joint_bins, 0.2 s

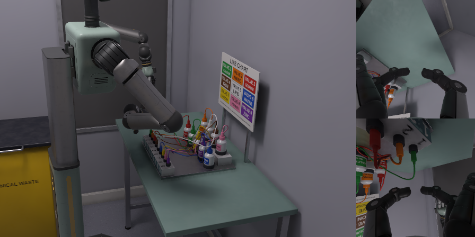R joints 43 22 -119 116 53 -51 -59, 361 120 158, 62 59 -52, -69 72 0, 18, tips 0 -18 129, 23 103 129, 0 17 130, -23 103 129. L joints 88 75 -102 99 -66 2 -22, 494 439 218, 13 -15 -98, 72 70 -1, 22, tips 0 21 129, 23 -102 129, 0 -19 131, -23 -100 131. Torso joints 927. Base. Camera -334 -1719 993, 39 83 -39, 91 -41 3

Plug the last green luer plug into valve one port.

129 129 128 129 127 126 128 36 128 128 128 128 128 128 128 128 128 128 128 128 128 128 128 128 128 128 128 45 128 128 128 128 128 128 128 128 128 128 128 128 128 128 128 128
